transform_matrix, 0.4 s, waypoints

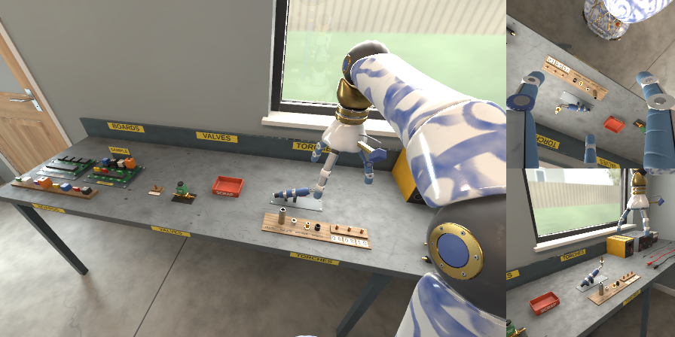R 465 42 376, 0 0 -100, 0 100 0, 142, tips 0 -82 147, 71 41 147, -71 41 147. Base. Camera 24 166 711, 79 14 -60, 17 -99 0
matrix: -1.000 0.001 0.002 0.465 0.001 1.000 0.000 0.042 -0.002 0.000 -1.000 0.376; gripper: 0.142; thumb: 0.000 -0.082 0.147; index: 0.071 0.041 0.147; middle: -0.071 0.041 0.147
base: 0.000 0.000 0.000

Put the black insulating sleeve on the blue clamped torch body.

matrix: -1.000 0.001 0.000 0.466 0.001 1.000 0.000 0.042 0.000 0.000 -1.000 0.376
base: 0.066 -0.001 -0.011
